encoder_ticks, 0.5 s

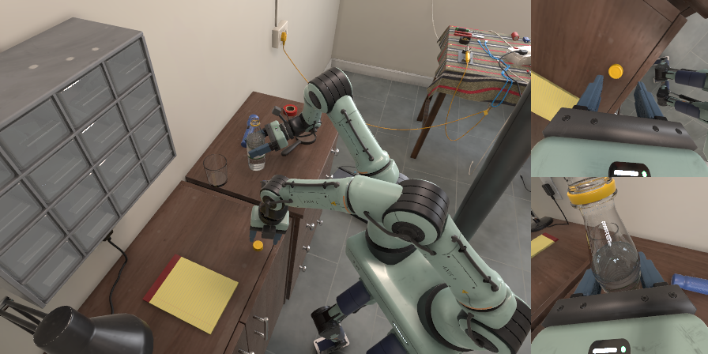R joints 52 19 -38 116 101 83 31, 183 -588 898, 93 -13 -34, -14 -99 0, 60. L joints -67 51 -18 83 -7 49 121, 270 -250 869, 10 -13 -99, -90 41 -15, 56. Torso joints 268. Camera 457 218 1668, -26 -63 -74, -93 38 0
2637,2265,1620,3371,3199,2988,2402,60,1291,2628,1845,2992,1970,2604,3430,56,268

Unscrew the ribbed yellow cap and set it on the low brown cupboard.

2636,2265,1620,3371,3198,2986,2404,56,1200,2451,1796,3209,1924,2463,3477,56,268
